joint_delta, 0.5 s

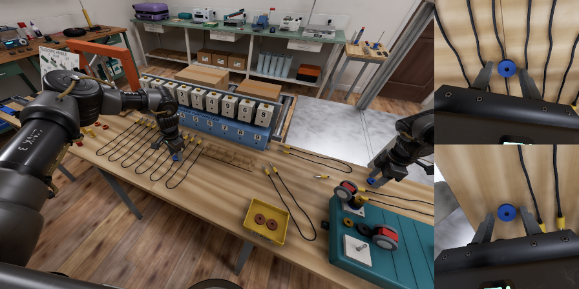R joints 89 35 -131 34 -64 33 24, 616 -551 19, 0 0 -100, -96 28 0, 50. L joints 95 25 -122 73 -63 13 105, 612 282 20, -1 0 -100, 57 82 0, 50. Torso joints 702. Base. Camera 132 13 601, 70 11 -70, 16 -99 0

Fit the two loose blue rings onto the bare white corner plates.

R491498501495507500501460 L492499500497505495499460 B500500500
